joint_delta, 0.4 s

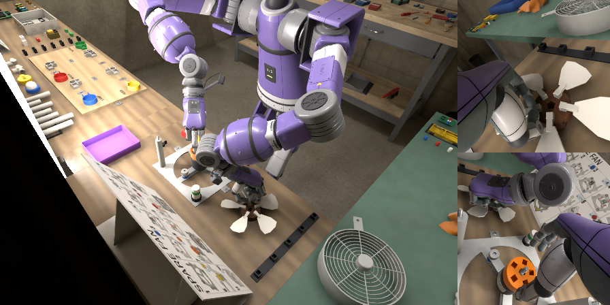R joints 128 24 -122 120 50 -40 72, 422 44 123, 0 1 -100, 68 73 1, 69, tips 15 4 125, 24 89 125, 6 89 125, -10 40 66. L joints 105 35 -116 89 91 -101 -154, 412 263 16, 7 19 -98, 83 -55 -5, 0, tips 17 -35 106, 19 -55 108, 6 -43 71, -10 -40 63. Torso joints 471. Base. Camera 841 566 727, -52 -49 -70, -72 70 4

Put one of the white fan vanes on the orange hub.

R549519497518563524449501t500500500i500500500m500501500r500500499 L507511510501516493475500t500498499i500502499m500500497r500499498 B500500500
